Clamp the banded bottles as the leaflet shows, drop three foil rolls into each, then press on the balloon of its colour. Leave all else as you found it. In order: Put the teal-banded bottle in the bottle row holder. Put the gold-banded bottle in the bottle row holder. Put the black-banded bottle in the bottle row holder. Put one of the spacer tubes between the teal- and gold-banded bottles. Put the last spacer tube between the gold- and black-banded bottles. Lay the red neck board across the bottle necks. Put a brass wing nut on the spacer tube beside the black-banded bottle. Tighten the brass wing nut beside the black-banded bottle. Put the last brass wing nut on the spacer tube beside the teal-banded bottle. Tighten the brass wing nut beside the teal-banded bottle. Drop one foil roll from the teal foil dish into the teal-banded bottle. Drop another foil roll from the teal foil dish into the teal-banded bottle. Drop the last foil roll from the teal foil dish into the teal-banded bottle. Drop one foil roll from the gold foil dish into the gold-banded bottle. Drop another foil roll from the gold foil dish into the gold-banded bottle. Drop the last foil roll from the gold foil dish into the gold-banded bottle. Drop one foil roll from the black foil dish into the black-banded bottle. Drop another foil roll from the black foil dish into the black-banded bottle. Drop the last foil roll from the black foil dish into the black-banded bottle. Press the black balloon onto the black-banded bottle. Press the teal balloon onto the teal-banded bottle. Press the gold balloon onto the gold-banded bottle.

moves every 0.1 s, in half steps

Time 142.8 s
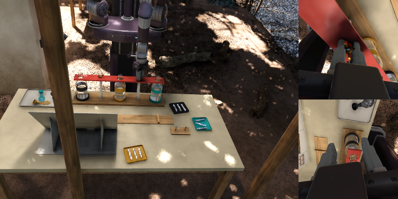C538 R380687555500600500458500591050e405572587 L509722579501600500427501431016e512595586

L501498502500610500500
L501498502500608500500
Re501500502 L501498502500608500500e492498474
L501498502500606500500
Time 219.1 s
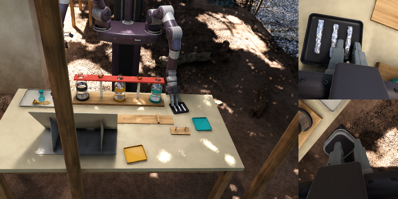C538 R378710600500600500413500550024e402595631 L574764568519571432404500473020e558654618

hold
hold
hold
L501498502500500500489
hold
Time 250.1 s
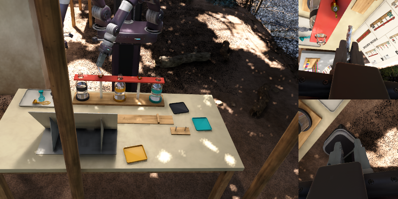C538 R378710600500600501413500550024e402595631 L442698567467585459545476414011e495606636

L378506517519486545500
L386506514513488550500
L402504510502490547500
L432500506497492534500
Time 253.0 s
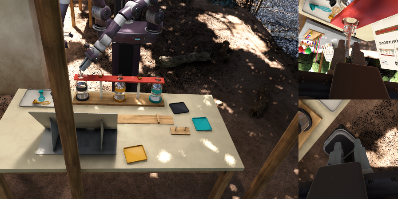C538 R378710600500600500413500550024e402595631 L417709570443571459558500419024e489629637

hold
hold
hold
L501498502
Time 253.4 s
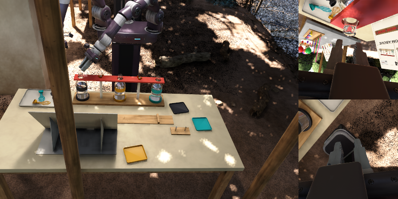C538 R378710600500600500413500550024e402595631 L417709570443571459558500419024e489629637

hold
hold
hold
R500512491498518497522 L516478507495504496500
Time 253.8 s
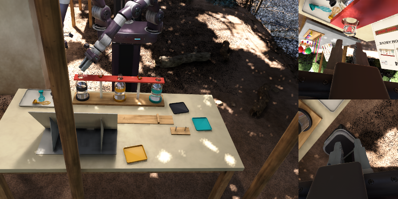C538 R378711599500600500414500551024e402595631 L418709570443571460558500418024e489629637

R495524480496534493500 L536462511492510491500
R493532472495546491500 L564462516491514484500
R494534469495552491500 L590470520490518478500
R494534469494554490500 L608476524488520475500
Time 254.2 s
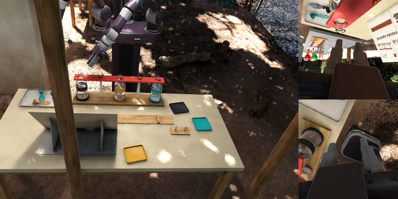C538 R376718593506600497437507577046e398602626 L432701573447575460547487413024e497620642

R493532467494556490500 L614482527489520472500
R493532467494556490500 L616486526491520473500
R493532467496556489500 L616490526491520473500
R492532470495556487500 L617494528493518472500
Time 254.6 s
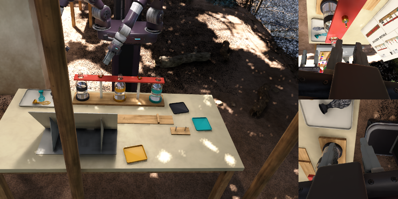C538 R374725586512599490474513596046e393610622 L456698578456581461530472409024e508611649

R492532470495556487500 L617496528496516472500
R490534471495556487500 L617496528496516472500
R490534471495556487500 L619498527497516474500
R492534474497554486500 L618502529500514475500
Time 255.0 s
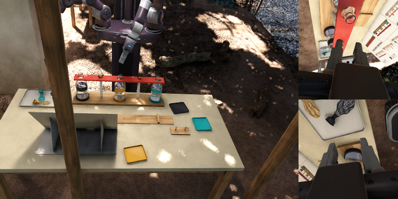C538 R372733579516597482516516598046e389618619 L480697584466586462514465407024e518604656

R492534474497554486500 L620504528501512474500
R492536474498556485500 L616500526501512474500
R492536477498556485500 L617500528502510476500
R493534479498554485500 L616504530505508476500
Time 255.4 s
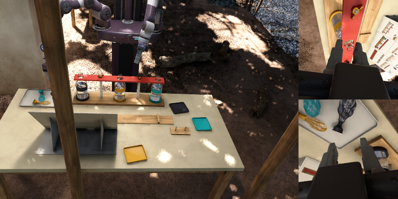C538 R370741574518595475554512583046e385627617 L504698590478591466500465406024e523596658

R493532479497554483500 L617506532506508478500
R493532479497554483500 L618508534507508480500
R494530481497554483500 L617512535510506481500
R494524485498550485500 L616514537511506480500
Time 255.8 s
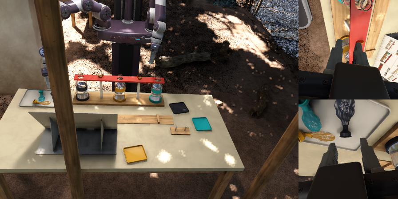C538 R369749569519592467583503556046e383635616 L528700596488595472491471405024e529593658

R496518489498542488500 L616514537511506482500
R498508497498524492500 L615514540513504486500
R500500500 L613516541515504487500
L613516541515506487500
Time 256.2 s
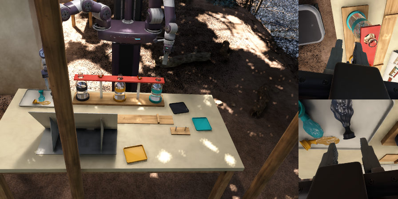C538 R368751568518591463590499543046e382638616 L552703604495598481484481403024e536594657

L614516543515506489500
L611514545516504491500
L609514546517506493500
L609514546515506494500
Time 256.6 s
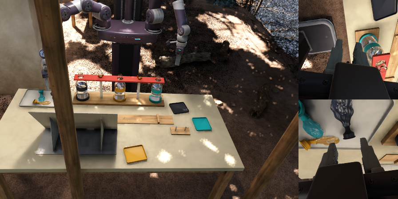C538 R368751568518591463590500543046e382638616 L574707612499600491479491403024e546596654

L609514546514506497500
L599512545512506498500
L582508538511504499500
L551504524
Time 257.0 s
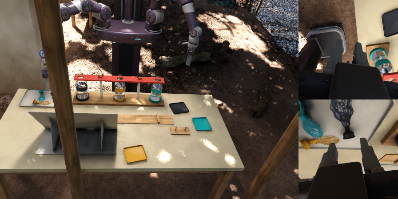C538 R368750568518591463590500543046e382638616 L593709620498600499476499403024e558600653

hold
L505498504
L501498502501502497500
hold
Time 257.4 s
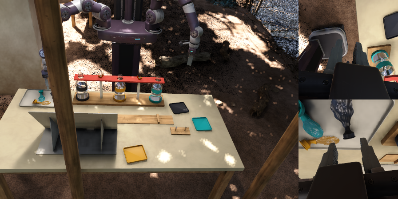C538 R368751568518591463590500543046e382638616 L594709621500600500475500403024e559601653

hold
hold
hold
R502498503
hold
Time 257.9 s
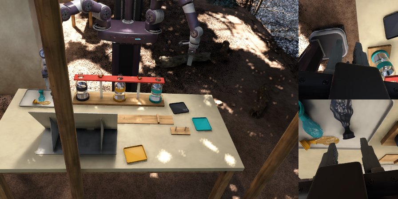C538 R369751568518591463590500543046e382638616 L594709621500600500475500403024e559600653

hold
hold
R506510490490500494500
R511522480478500490500
R512530477472500488500
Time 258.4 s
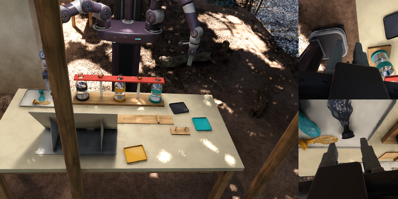C538 R370753566521588457590499543046e381642617 L594709621500600500475500403024e559601653

R511532475471500486500
R511536480472500488500
R509538483476500491500
R507534492485500495500
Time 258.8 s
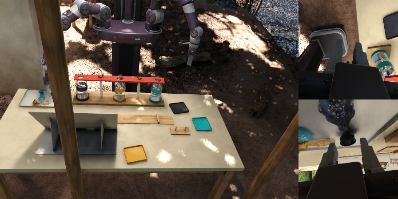C538 R372761561529576442590499544046e380657619 L594709621500600500475500403024e559600653

R503528498
R501514502497502499500
hold
hold
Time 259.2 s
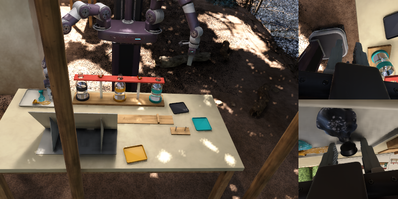C538 R372765561529574440590499543046e380661620 L594709621500600500475500403024e559600653

R501500502
hold
R501498502500500500460
R501498502500500500460
R501498502500500500460
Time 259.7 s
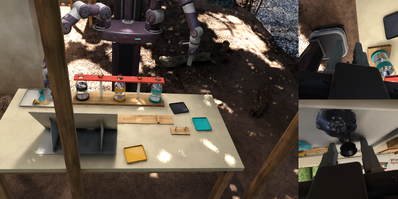C538 R372765561529574440590499543046e380662620 L594709621500600500475500403024e559601653

hold
hold
hold
R501498502500500500490
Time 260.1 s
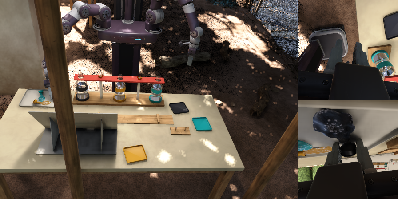C538 R372765561529574440590499543031e380662620 L594709621500600500475500403024e559601653

R501498502500500500490
R501498502500500500490
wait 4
R501464502500498500500
R501430502503496501500
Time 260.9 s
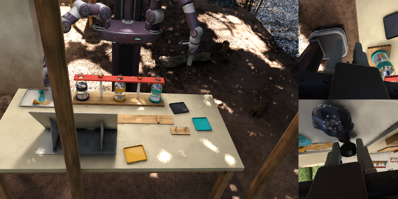C538 R372760561529575440590500543031e380659620 L594709621500600500475500403024e559601653

R505424504514482504500
R510442510529468506500 L502500503
R511458512536462511500
R510470513539458517500
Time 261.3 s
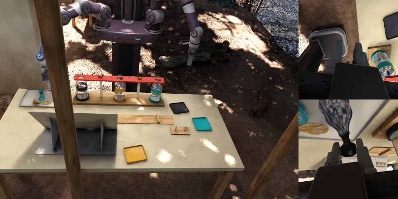C538 R374749563534586463579495561031e381645616 L594709621500600500475500403024e559601653

R507476512538456522500
R505476513535456529500
R504474511530456532500
R503474510524454534500
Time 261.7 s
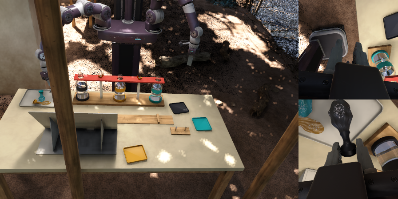C538 R374745565522597494557492582031e388639608 L594709621500600500475500403024e559601653

R505472509515452538500
R507468505505452536500
R510464501494450529500
R514462497483446523500
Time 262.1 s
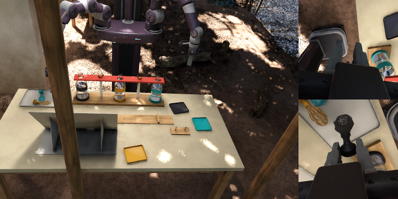C538 R376738565499600498525502597031e397629606 L594709621500600500475500403024e559600653

R516462496479446519500 L499498503
R515464498480446518500
R515466498483446519500
R514468497483446519500
